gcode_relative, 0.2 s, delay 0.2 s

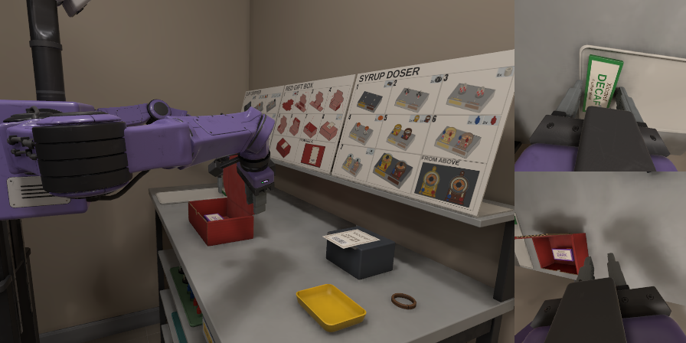R 502 -242 1011, 21 43 -88, 15 -90 -41, 28. L 631 423 882, 0 0 -100, -100 1 0, 64. Base. Camera 226 -921 1225, 37 91 -18, 93 -38 2

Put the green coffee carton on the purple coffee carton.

T2 G91 G1 X0.0 Y0.0 Z0.0 A0.0 B0.0 C0.0 S38.9
